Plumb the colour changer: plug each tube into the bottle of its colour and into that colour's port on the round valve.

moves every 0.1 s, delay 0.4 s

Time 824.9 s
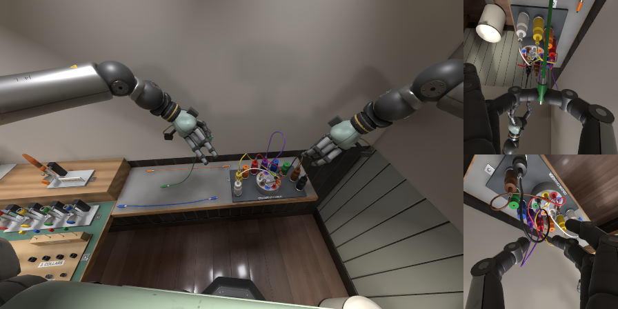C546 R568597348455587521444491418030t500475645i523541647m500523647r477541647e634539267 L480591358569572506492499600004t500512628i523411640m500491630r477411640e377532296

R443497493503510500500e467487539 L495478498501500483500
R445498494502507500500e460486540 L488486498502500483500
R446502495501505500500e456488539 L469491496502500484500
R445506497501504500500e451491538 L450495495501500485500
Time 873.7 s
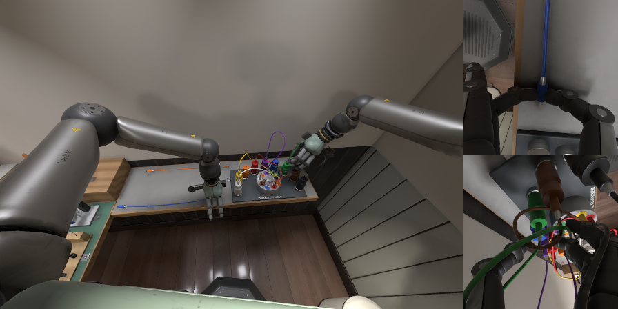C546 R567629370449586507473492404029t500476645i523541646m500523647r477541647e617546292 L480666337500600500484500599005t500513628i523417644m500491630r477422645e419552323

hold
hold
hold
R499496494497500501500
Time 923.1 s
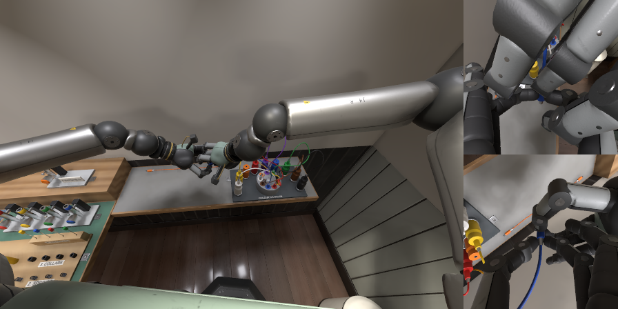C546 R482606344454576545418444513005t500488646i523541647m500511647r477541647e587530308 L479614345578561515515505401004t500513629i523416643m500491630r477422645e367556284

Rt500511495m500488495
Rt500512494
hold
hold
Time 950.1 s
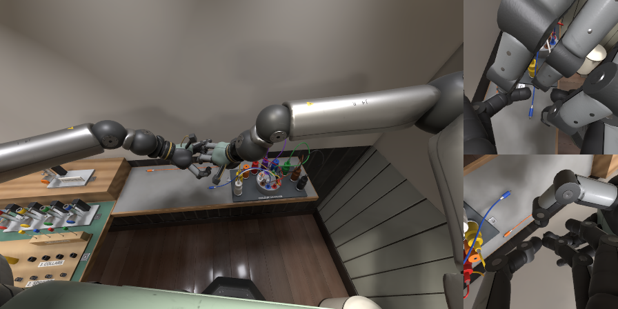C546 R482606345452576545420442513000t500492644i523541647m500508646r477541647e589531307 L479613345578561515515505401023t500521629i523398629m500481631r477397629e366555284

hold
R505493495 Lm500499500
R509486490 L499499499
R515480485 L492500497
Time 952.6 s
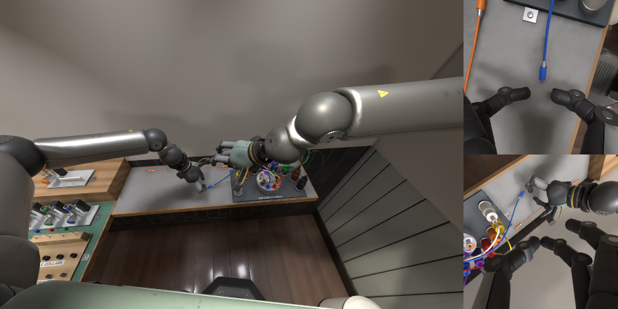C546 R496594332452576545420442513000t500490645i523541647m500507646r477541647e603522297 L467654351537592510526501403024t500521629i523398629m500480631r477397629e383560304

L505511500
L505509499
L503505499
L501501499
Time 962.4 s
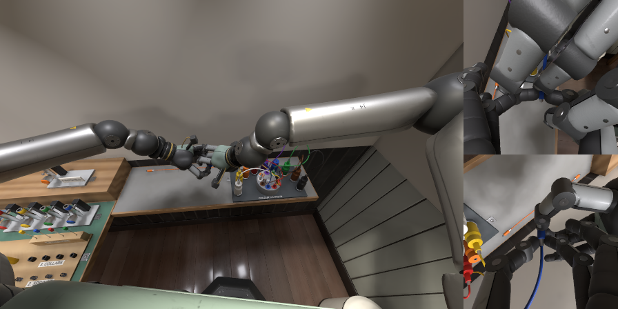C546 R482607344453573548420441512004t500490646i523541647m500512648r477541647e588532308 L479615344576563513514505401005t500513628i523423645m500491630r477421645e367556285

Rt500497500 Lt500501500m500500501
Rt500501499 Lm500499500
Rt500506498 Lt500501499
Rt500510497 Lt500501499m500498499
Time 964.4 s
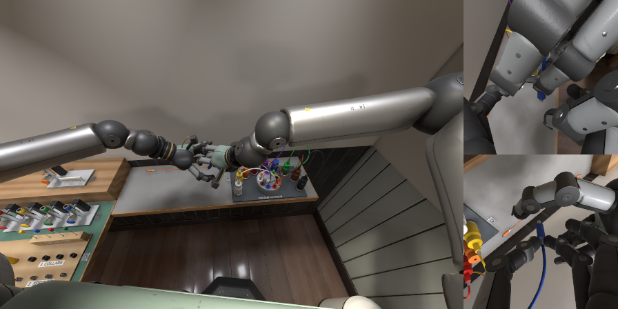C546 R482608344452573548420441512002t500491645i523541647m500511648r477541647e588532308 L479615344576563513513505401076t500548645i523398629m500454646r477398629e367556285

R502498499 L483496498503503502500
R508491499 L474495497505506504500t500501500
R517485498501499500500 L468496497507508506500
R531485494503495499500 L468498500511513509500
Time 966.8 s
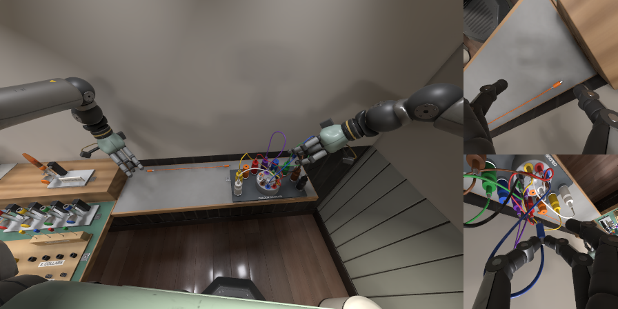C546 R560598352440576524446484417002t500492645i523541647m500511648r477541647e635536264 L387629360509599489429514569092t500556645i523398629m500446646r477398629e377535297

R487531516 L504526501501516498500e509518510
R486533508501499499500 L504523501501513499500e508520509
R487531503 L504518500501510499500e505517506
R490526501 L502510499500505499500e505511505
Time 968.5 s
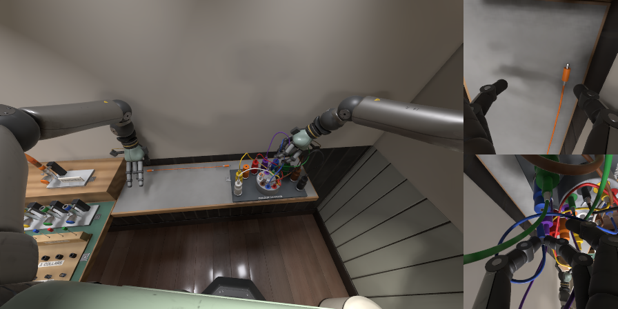C546 R553624376444581515481505402002t500492645i523541647m500511648r477541647e615541293 L394651367501599488491512599092t500556645i523398629m500446646r477398629e389545308

L500507498
L501505497
L502500493
R501499498 L502500486
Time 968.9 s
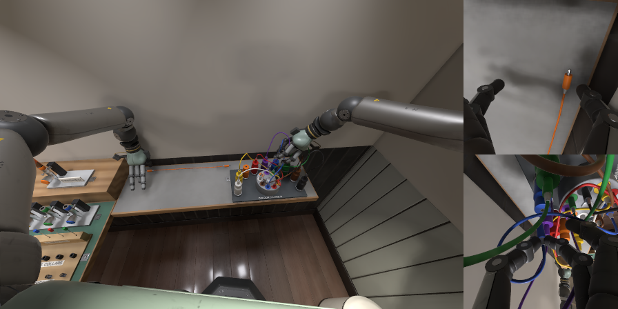C546 R553626376444581515481505402002t500492645i523541647m500511648r477541647e615542293 L393658367501599488490512599101t500560645i523398629m500442647r477398629e389551309

L502499483
L501498483
L501495486
R500500499499500500500 L501491492
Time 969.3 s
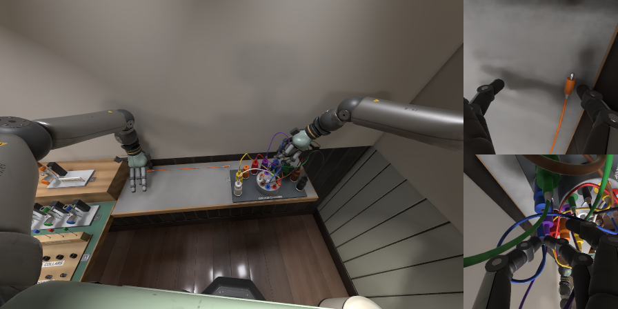C546 R553625376444581515481505402002t500492645i523541647m500511648r477541647e615541293 L393660366501599488490512599101t500560645i523398629m500442646r477398629e388552308

R500505500493500501500 L501489504503500500500
R499509501488500502500 L499489514507500500500
R498509501491500501500 L498493518508500501500
R499507499 L498496516507500501500
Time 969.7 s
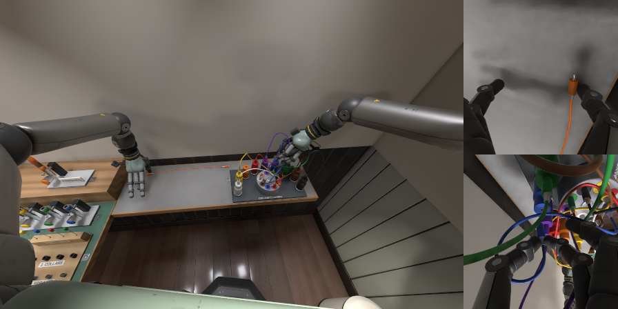C546 R553625376444581515481505402002t500492645i523541647m500511648r477541647e615541293 L394659360501599488490512599102t500561645i523398629m500442646r477398629e382551303

R501503498 L500498508
L501498501502500500500
L501498499
hold
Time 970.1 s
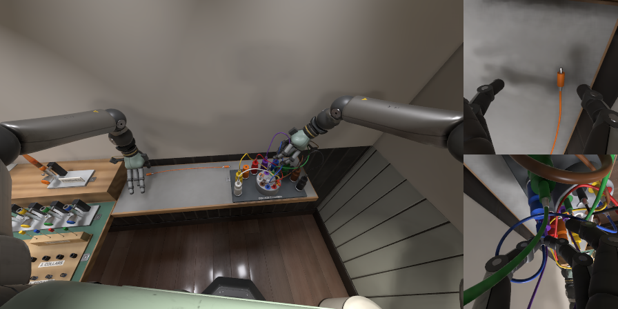C546 R553628376442582505482492402002t500492645i523541647m500511648r477541647e609543298 L393656365500600496490504599102t500561645i523398629m500442646r477398629e380549301

hold
hold
hold
R500500498
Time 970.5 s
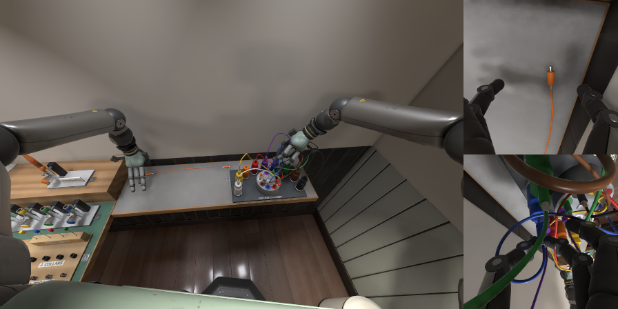C546 R553629376442582505482492402002t500492645i523541647m500511648r477541647e609543298 L393655367500600500490500599102t500561645i523398629m500442646r477398629e380549301

hold
R500499499
hold
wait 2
R499499498498500498500
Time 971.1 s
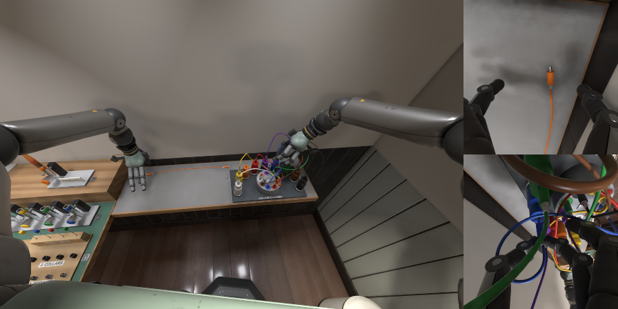C546 R553629376442582505482492402002t500492645i523541647m500511648r477541647e609544298 L393655367500600500490500599102t500561645i523398629m500442646r477398629e380549301

R499499498496500496500
R499501499
R500502499
R501503498
R501503498
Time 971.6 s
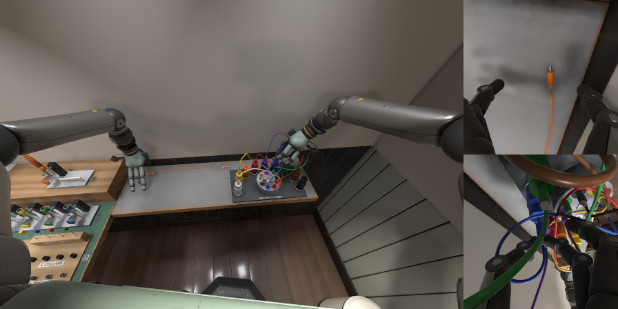C546 R552629376444583503481491402002t500492645i523541647m500511648r477541647e608543299 L393655367500600500490500599102t500561645i523398629m500442646r477398629e380549301

R501504498
hold
R500505499t500497501
Rt500495501
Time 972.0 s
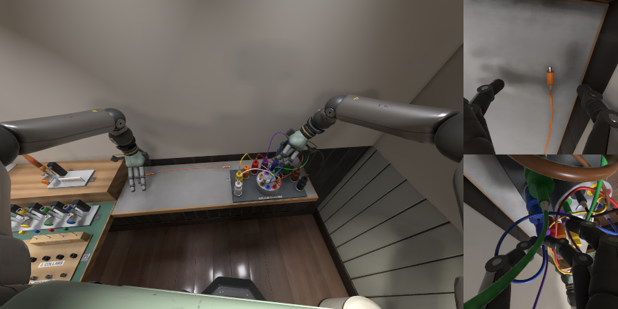C546 R552630376445584501481490402002t500492645i523541647m500511648r477541647e606543300 L393655367500600500490500599102t500561645i523398629m500442646r477398629e380549301

R501504498t500494501
hold
Rt500501499
Rt500507498
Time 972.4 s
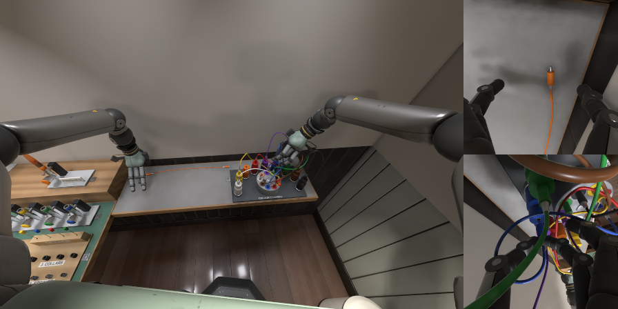C546 R552630377445584502481490402002t500490645i523541647m500510647r477541647e606543301 L393655368500600500490500599102t500561645i523398629m500442646r477398629e380549302

hold
R501502497
R501500497
R501498498
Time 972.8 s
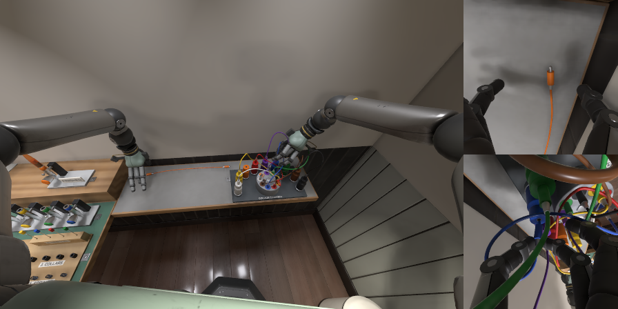C546 R552631377445584502481490402003t500484646i523541647m500506646r477541647e606543301 L393655368500600500490500599102t500561645i523398629m500442646r477398629e380549301

R501497498
R502497498
R503497498
R503498498
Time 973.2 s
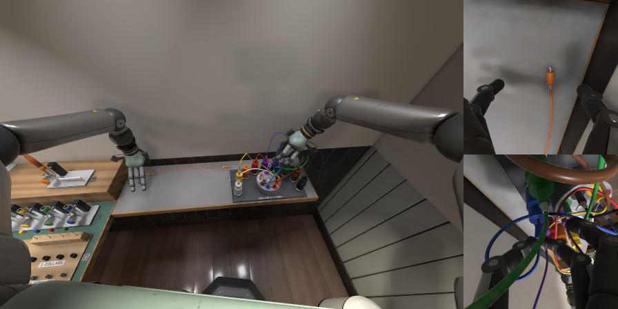C546 R552630376445584502481490402003t500486646i523541647m500507647r477541647e606543301 L393655368500600500490500599102t500561645i523398629m500442646r477398629e380549301

hold
hold
hold
R498500496507500497500
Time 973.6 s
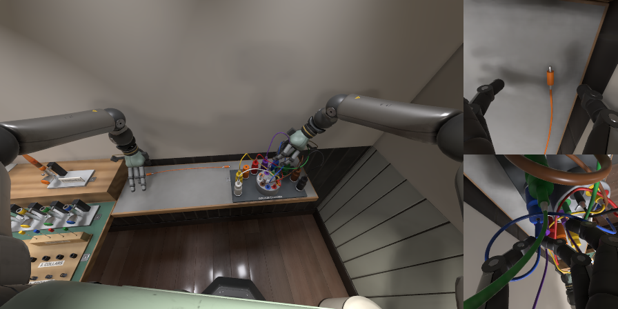C546 R553630376445584502481490402003t500487646i523541647m500507647r477541647e606542300 L393655367500600500490500599102t500561645i523398629m500442646r477398629e380549301

R496500493512500495500
R497500494509500497500
R500502496
R500503499501500500500
R500503500
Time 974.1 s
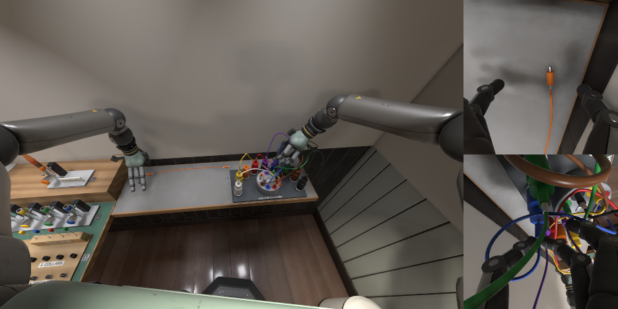C546 R553630375447585505481493402003t500487646i523541647m500507647r477541647e608542298 L393655367500600500490500599102t500561645i523398629m500442646r477398629e380549301

R500503499
R501504498
hold
hold
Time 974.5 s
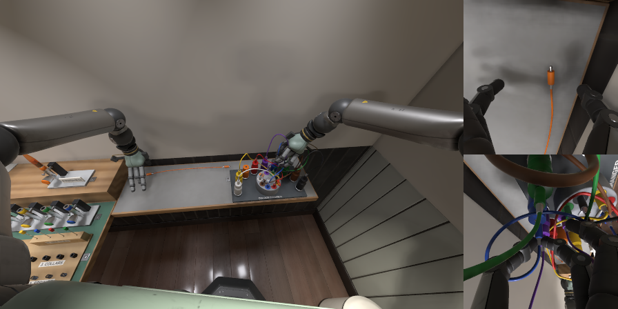C546 R552630375449585512481502402003t500487646i523541647m500507647r477541647e612542296 L393655368500600500490500599102t500561645i523398629m500442646r477398629e380549301

hold
R501499498
R502497498
R502497499500504500500
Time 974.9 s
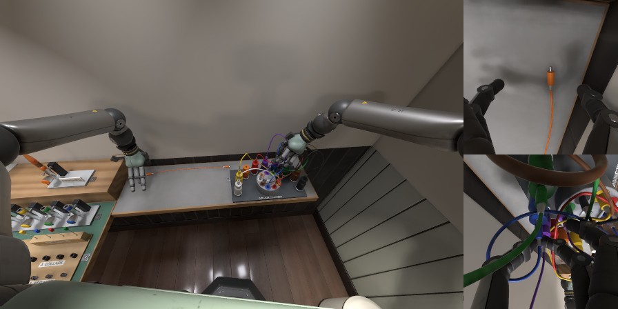C546 R552631375449585512481503402003t500487646i523541647m500507647r477541647e612542296 L393655368500600500490500599102t500561645i523398629m500442646r477398629e380549301

R501497499500507500500
R501498498500508500500
R501499498500507500500
R501499499500505500500
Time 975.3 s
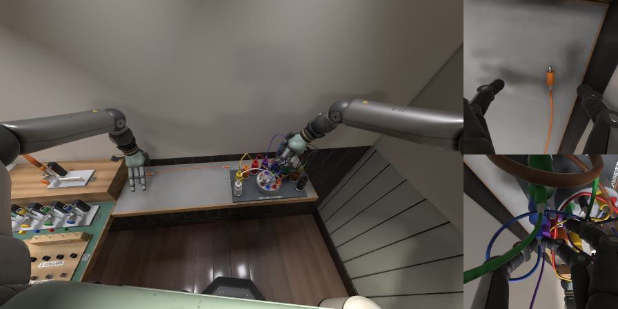C546 R552630375450586512481502402003t500487646i523541647m500507647r477541647e612542296 L393655367500600500490500599102t500561645i523398629m500442646r477398629e380549301

R500499500
hold
hold
hold
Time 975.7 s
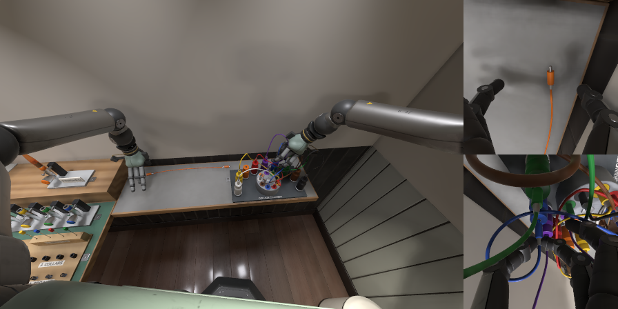C546 R553630375451586517471502404003t500487646i523541647m500507647r477541647e615543294 L393655367500600500490500599102t500561645i523398629m500442646r477398629e380549301

R501500498
R501502498
R500503499
R500503499
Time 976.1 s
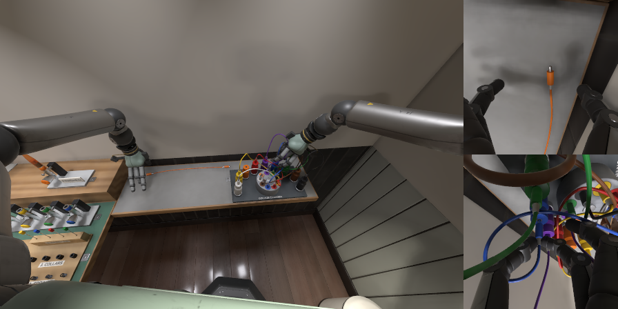C546 R553630375451586518469502405003t500487646i523541647m500507647r477541647e615543293 L393655367500600500490500599102t500561645i523398629m500442646r477398629e380549301

hold
R501504499
hold
R501503498
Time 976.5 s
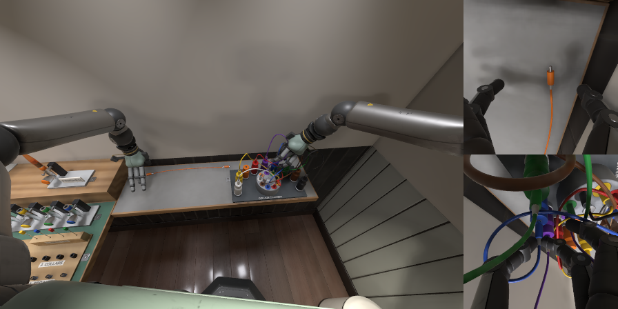C546 R553631375451586518469502405003t500487646i523541647m500507647r477541647e615543294 L393655368500600500490500599102t500561645i523398629m500442646r477398629e380549301

hold
hold
R502503499499500500500
R502502500498500500500
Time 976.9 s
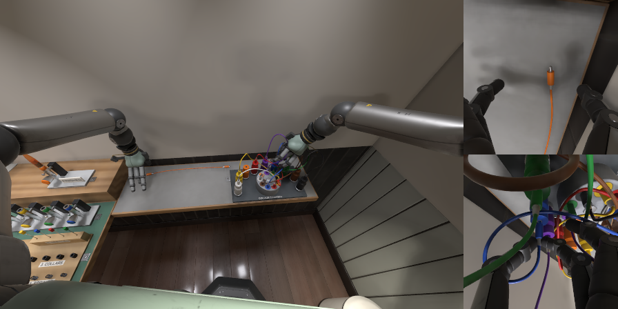C546 R552631375451585518469502405003t500487646i523541647m500507646r477541647e615543294 L393655368500600500490500599102t500561645i523398629m500442646r477398629e380549302

R501502500498500500500
R501501499
hold
hold
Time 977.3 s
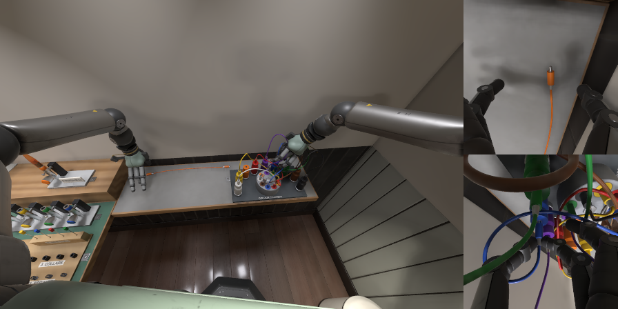C546 R552631375451585518469502405003t500487646i523541647m500507646r477541647e615544294 L393655368500600500490500599102t500561645i523398629m500442646r477398629e380549302

hold
R501500499
hold
hold
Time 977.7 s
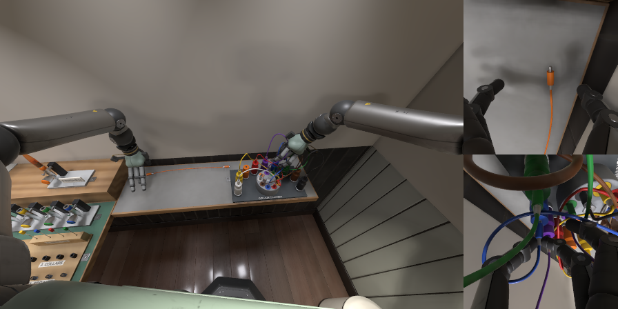C546 R553631375451586516469500405003t500487646i523541647m500507646r477541647e614543295 L393655368500600500490500599102t500561645i523398629m500442646r477398629e380549301

Rt500509496i500551490m500489495r500551490
Rt500517492i500554488m500477488r500554488
Rt500524488i500538491m500468480r500538491
Rt500523488i500511496m500469480r500507498
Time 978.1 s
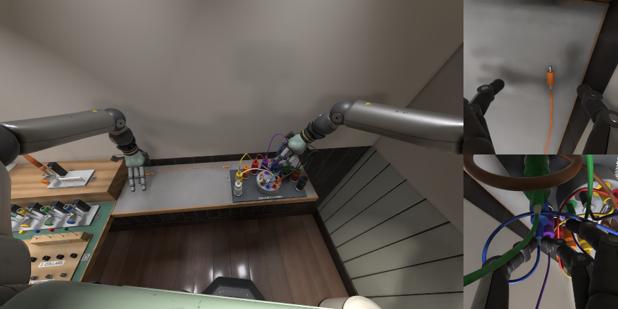C546 R553631375451586516469500405003t500487646i523541647m500507647r477541647e614543295 L393655368500600500490500599102t500561645i523398629m500442646r477398629e380549301

Ri500497502r500495503
Ri500494503r500493504
Ri500495503r500493504
Rr500497502
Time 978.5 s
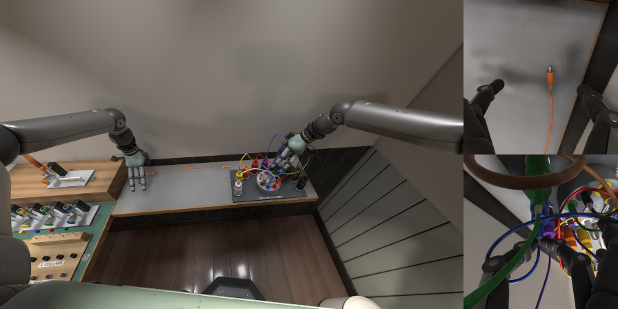C546 R553631375451586516469500405001t500488645i523585641m500507646r477589639e614543294 L393655367500600500490500599102t500561645i523398629m500442646r477398629e380549301

Ri500495502r500495502
Ri500489505r500491504
Ri500487505r500487505
Ri500486505r500487505
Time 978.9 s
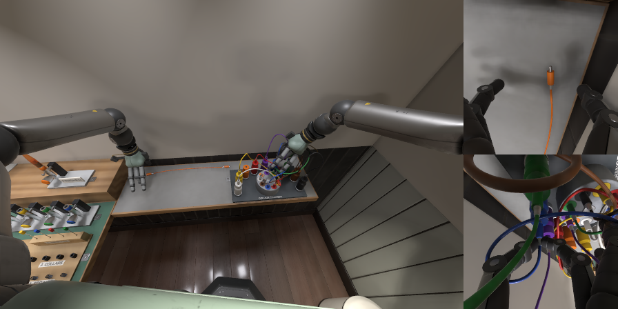C546 R553631375451586516469500405000t500489645i523581643m500507646r477583643e614543295 L393655368500600500490500599102t500561645i523398629m500442646r477398629e380549301

Rr500489504
Ri500491502r500491502
Ri500492502
Ri500492502r500495501
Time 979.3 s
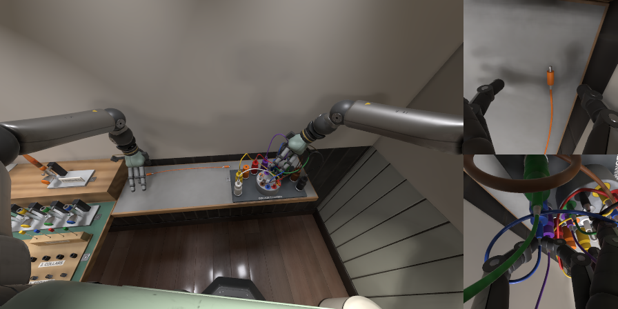C546 R553631375451586516469500405000t500489645i523576646m500507646r477576646e614543295 L393655368500600500490500599102t500561645i523398629m500442646r477398629e380549301

hold
hold
hold
hold
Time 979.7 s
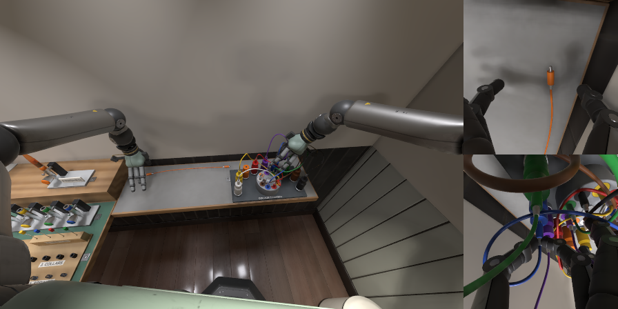C546 R553631375451586516469500405000t500489645i523566649m500507646r477563650e614543295 L393655368500600500490500599102t500561645i523398629m500442646r477398629e380549301

R501504499
R501509499
R502514499500500500500
R502519499e494508505
R502521498i500494501r500496500e497506504
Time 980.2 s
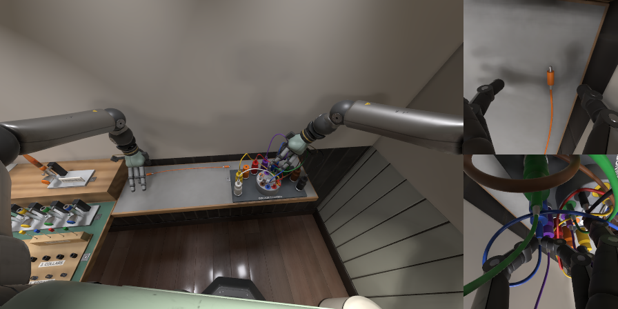C546 R553631375451586516469500405000t500489645i523565649m500507646r477561651e614543295 L393655368500600500490500599102t500561645i523398629m500442646r477398629e380549301

R502521498t500518491e498510503
Ri500494501r500496500e497509503
Ri500493501r500496500
R502514498r500495500
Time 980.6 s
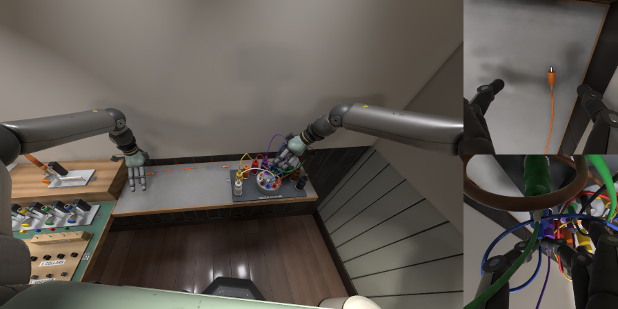C546 R553633376450585516469500405000t500489644i523563650m500507646r477561651e614544296 L393655368500600500490500599102t500561645i523398629m500442646r477398629e381549303

R502509498i500493501m500478488
R501505499t500515493i500492501r500495500
R501503499
R501502499
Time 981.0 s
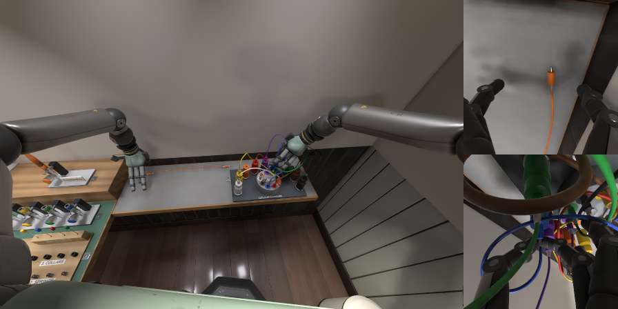C546 R553633377450585516470500405000t500489644i523562649m500507645r477556650e613544297 L393655369500600500490500599102t500561645i523398629m500442646r477398629e381549303

hold
hold
Ri500491501r500496499
hold
